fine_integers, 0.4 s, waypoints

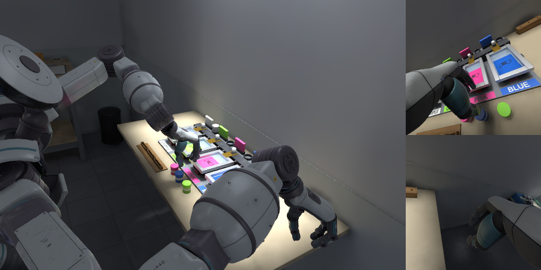R 724 -615 1036, 0 0 -100, 72 -70 0, 26, tips 21 35 153, 34 81 154, 9 81 154. L 668 -47 967, 1 0 -100, -98 -19 -1, 46, tips 21 -25 153, 29 -91 155, 6 -91 155. Base. Camera 189 -933 1616, 47 75 -46, 86 -51 4
72399,-61499,103552,-28908,-12219,-53,2593,2061,3474,15319,3373,8100,15411,880,8113,15413,66795,-4717,96721,-24233,19960,-130,4604,2129,-2479,15298,2944,-9120,15451,578,-9125,15451,0,0,0

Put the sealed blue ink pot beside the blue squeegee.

72412,-61500,103533,-28919,-12218,-45,2607,2080,3482,15321,3369,8094,15413,884,8154,15406,62252,-2965,94317,-24726,19484,84,4580,2140,-2517,15300,2939,-9038,15445,583,-9093,15439,-8,7,-1
